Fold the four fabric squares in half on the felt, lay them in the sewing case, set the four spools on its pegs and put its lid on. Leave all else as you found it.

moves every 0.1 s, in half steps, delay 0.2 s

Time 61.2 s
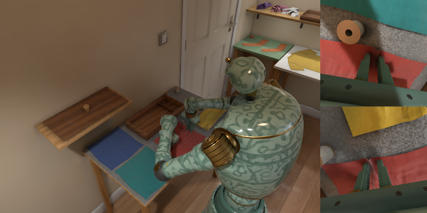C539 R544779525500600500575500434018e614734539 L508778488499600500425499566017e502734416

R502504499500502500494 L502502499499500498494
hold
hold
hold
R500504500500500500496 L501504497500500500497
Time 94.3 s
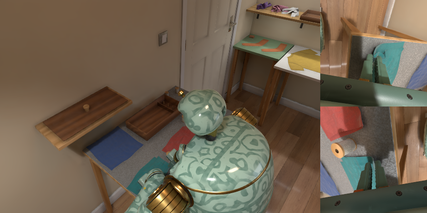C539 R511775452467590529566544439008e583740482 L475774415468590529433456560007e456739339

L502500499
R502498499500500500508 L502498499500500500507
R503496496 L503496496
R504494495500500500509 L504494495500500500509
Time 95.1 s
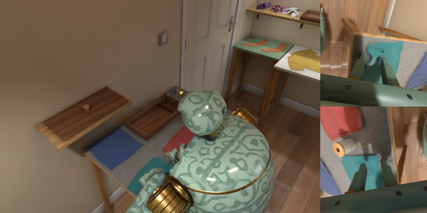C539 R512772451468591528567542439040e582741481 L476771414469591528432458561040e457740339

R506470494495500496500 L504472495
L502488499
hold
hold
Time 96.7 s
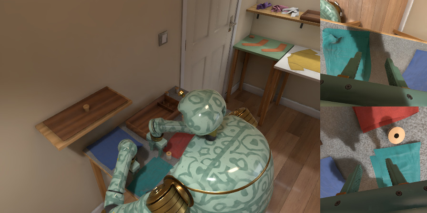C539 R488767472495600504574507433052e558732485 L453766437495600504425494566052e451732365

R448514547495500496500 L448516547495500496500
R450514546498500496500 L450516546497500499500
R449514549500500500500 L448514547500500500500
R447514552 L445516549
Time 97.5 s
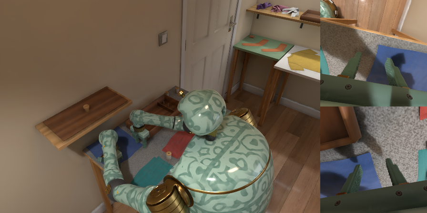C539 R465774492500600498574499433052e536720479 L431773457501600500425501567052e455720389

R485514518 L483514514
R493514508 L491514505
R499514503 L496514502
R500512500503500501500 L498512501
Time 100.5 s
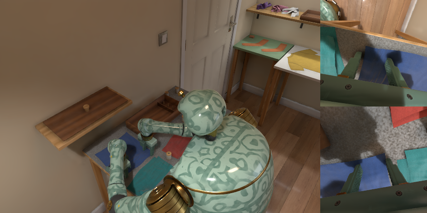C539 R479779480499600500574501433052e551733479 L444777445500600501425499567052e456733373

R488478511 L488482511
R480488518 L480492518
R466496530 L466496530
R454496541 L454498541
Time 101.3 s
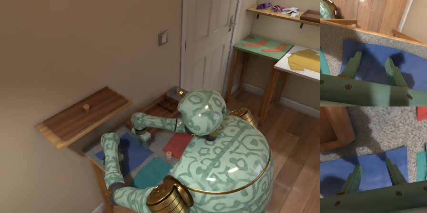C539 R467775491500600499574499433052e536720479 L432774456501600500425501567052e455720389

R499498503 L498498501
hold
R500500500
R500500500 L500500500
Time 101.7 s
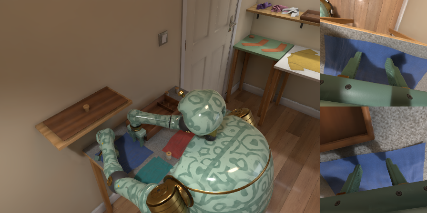C539 R463775495500600500574500433052e534718478 L428774459500600500425500567052e456718391

R495502507 L493500508
R489504513 L485502515
R487504514 L484504513
R491504509 L490506508
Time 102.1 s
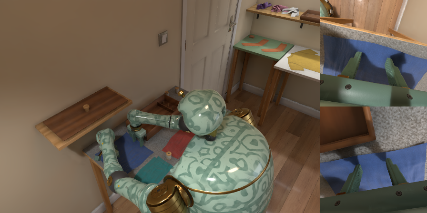C539 R462776496500600500574500433052e532717478 L427775460500600500425500567052e456715394

R497508504 L495506503
R498510501 L498508501
R500510500 L501508502
R500510500 L502508499
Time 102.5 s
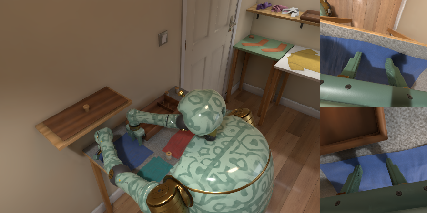C539 R461777497500600500574500433052e530714477 L425776461500600500425500567052e457713397

L502504499
hold
hold
R500502500500500500491 L502504499499500498490
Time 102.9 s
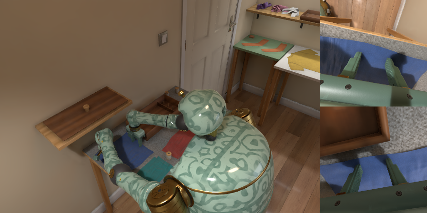C539 R461779497500600500574500433052e529714476 L425777462499600501425499567052e457713397

hold
hold
hold
R500500500501502502491 L501504497499500498492
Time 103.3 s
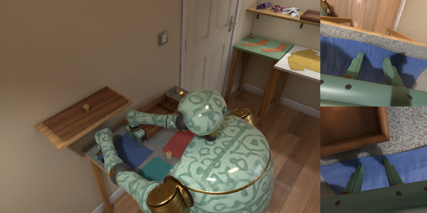C539 R461779497500600500574500433043e529714476 L425777462500600500425499567042e458712397

hold
R500502500500500500500
hold
R500502500500500500492 L503504496499500498490
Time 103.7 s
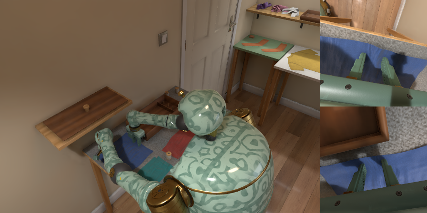C539 R461779497500600500574500433034e529714476 L425777462500600500425499567034e458712398

hold
R500502500500500500497
hold
R500502500501500502493 L501504497500500500492
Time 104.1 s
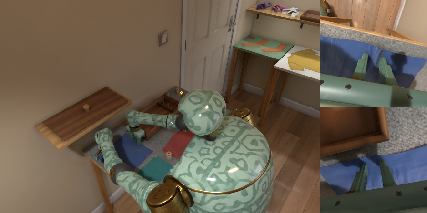C539 R461779497500600500574500433024e529714476 L425777462500600501425499567025e458712397

hold
hold
L501504497497500499500
hold
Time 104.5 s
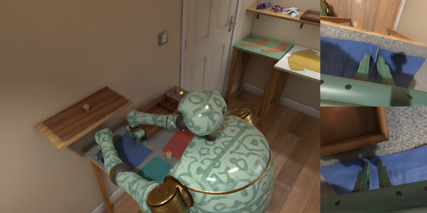C539 R461779497500600500574500433017e529715476 L425777462499600501426499567017e457713397

hold
hold
R501502502500500500491 L501504497499500498491
R501502502500500500491 L501504497499500498491
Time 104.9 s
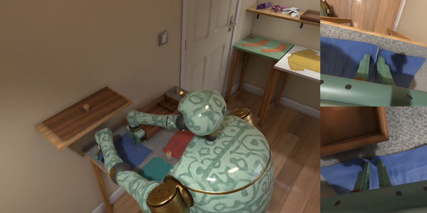C539 R461779497500600500574500433017e529715476 L425777462499600500426499567017e458712398

R500502500500500500495 L503504496500500500495
hold
hold
hold
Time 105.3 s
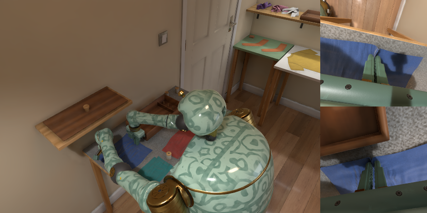C539 R461779497500600500574500433002e529714476 L425777462499600501426499567002e458713397

R501500502
L501500497
R501498502 L501498497
R502496499 L501496497
R502494499
hold
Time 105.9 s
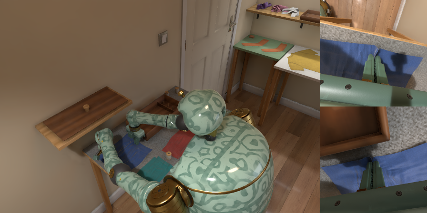C539 R461779497500600500574500433002e529715477 L425777462500600500426500567002e457713397

R500498500
hold
hold
R502490499506500506500 L502492499506500506500
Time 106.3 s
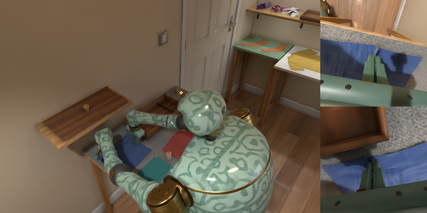C539 R461778497500600500574500433002e529715477 L425777462500600500426500567002e457713397

R502482499512500514500 L504484498511500512500
R505478497515500515500 L504480495515500515500
R504474495513500516500 L503478496515500515500
R503472496513500516500 L503474496513500516500
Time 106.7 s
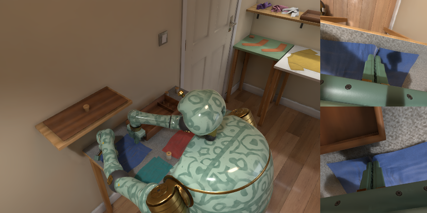C539 R461775497492599507574511433002e536720479 L426774461492599507426490567002e455719389

R503468496515500515500 L503470496513500516500
R504464495515500515500 L504464495515500515500
R503462496513500516500 L504460498515500515500
R504460498512500514500 L504458498513500516500
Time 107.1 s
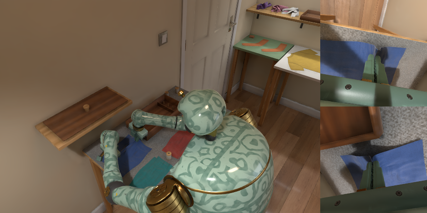C539 R461768497480596517571526435002e544725482 L426768461481597517428474565002e453724381

R504458498512500514500 L502456499512500514500
R504456498511500512500 L501456497511500512500
R501454497510500510500 L501456497510500510500
R502454499509500509500 L502454499510500510500
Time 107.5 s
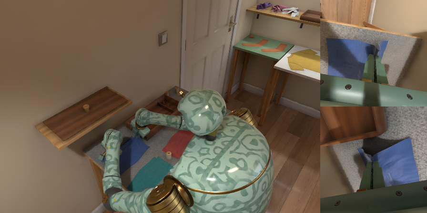C539 R462759496470592526568539438002e548726484 L426758460471592526432461562002e451726376

R502452499509500509500 L502452499508500510500
R502450499509500509500 L502450499508500510500
R501452497507500508500 L500452500507498508500
R501470497 L499470498
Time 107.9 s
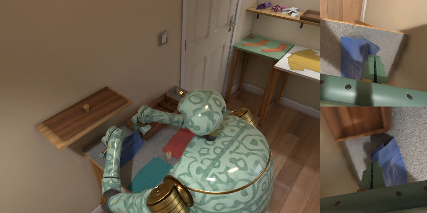C539 R462749496464588532565548441002e549725486 L427748460465588532435452559002e450725374

R502490499501500502500 L502488499501500502500
hold
hold
R500498500
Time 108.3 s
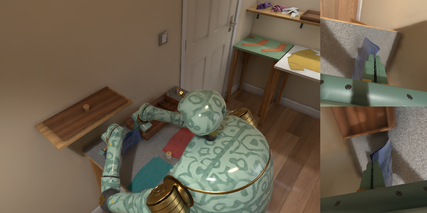C539 R462745496462587533564550442002e549725486 L427744460462587533436450558002e449725375

L500500500
hold
hold
hold
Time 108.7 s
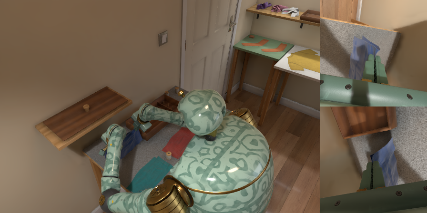C539 R462745496462587533564550442002e549725486 L427745460462587533436450558002e449725375

hold
hold
hold
hold
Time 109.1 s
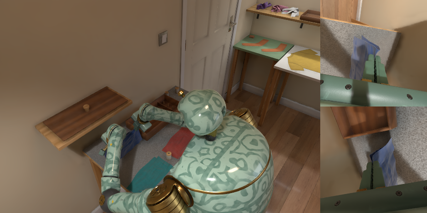C539 R462745496462587533564550442002e549725486 L427745460462587533436450558002e449725375

hold
hold
hold
hold
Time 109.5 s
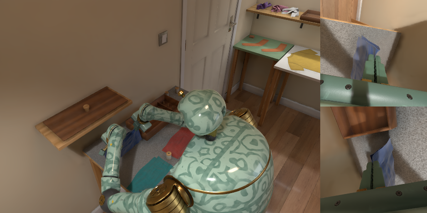C539 R462745496462587533564550442002e549725486 L427745460462587533436450558002e449725375

hold
hold
R502510499 L501508497
R504520498 L503520496
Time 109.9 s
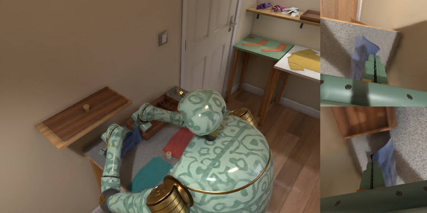C539 R462745496462587533564550442002e549725486 L427745460462587533436450558002e449725375

R506526494 L506526494
R506524494 L508524493
R510526492 L510526492
R512530489 L512530489
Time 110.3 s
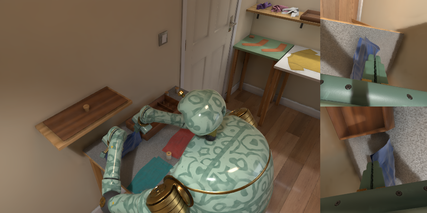C539 R463750495462587533564550442002e551727486 L428749459462587533436450558002e450727373

R516532484 L516530484
R519530480 L521530479
R522532478 L522532478
R525532479 L525532479
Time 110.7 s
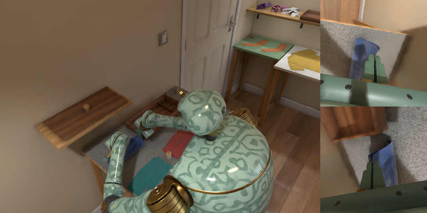C539 R466757492462586533564550442002e555730485 L431756456462586533436450558002e452730369

R525530479 L522530478
R522530478 L522528478
R521526479 L522524481
R520524482 L520522482
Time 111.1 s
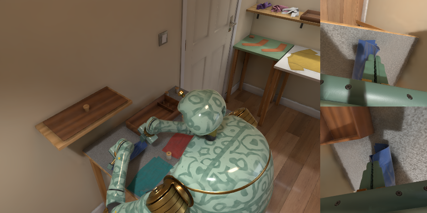C539 R471764488462587533564550442002e561734483 L436763452462586533436450558002e454734364

R518524483 L520522482
R518522483 L520522482
R520520482 L520522482
R520520482 L520518482
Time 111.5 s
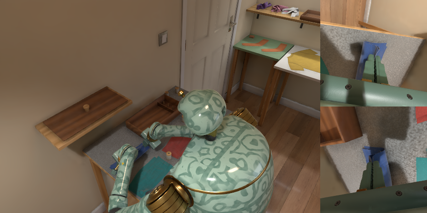C539 R475769484462587533564550442002e565737482 L440768448462586533436450558002e456737360

R518518483 L520518482
R516518484 L518516483
R518516483 L518516483
R516514484 L516514484
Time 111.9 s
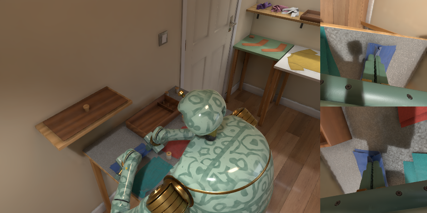C539 R479773481462587533564550442002e568739480 L444772445462586533436450558002e457739356

R510508490 L510508490
hold
hold
hold
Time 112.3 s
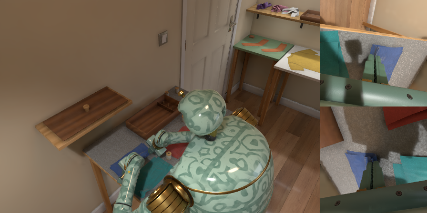C539 R481775479462587533564550442002e571740479 L446774443462587533436450558002e458740354

hold
hold
L500498500
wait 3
R502500499502500499510 L500500500502500499510
R502500499502500499507 L500498500502500499507
R502498499500500500500 L502498499500500500500
hold
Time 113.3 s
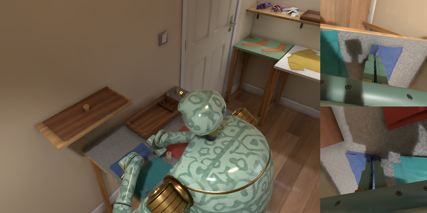C539 R481775479463586534564550442008e570740479 L446774443463586534435450558011e458740353

L502500499500500500497
hold
L500498500500500500507
L500498500
